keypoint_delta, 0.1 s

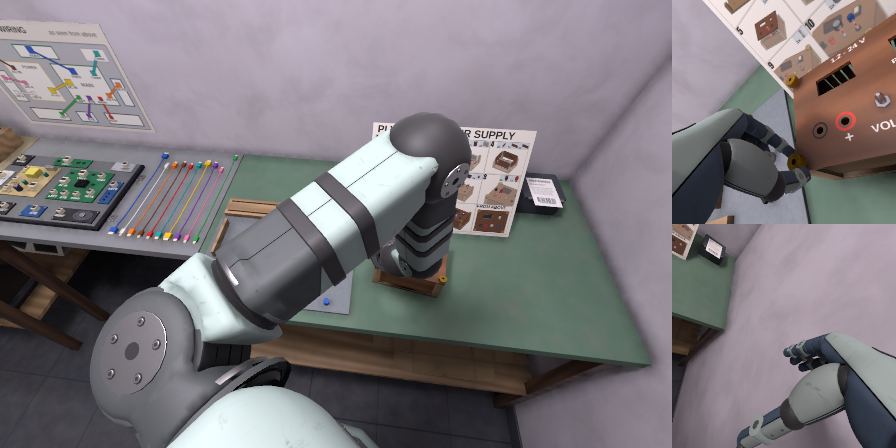R 520 214 -184, 0 100 0, 69 0 73, 81, tips 13 -10 103, 18 89 104, 3 90 105, -11 90 102. L 101 669 405, -1 100 0, 24 1 -97, 9, tips 15 -23 104, 13 -53 106, 6 -37 59, -8 -35 52. Base. Head 43 52. Camera 763, 0 79 62, 100 0 0

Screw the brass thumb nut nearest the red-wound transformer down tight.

R500500500 L500500500498500509502500491t501486497i502514496m500500500r500500500 B500500500
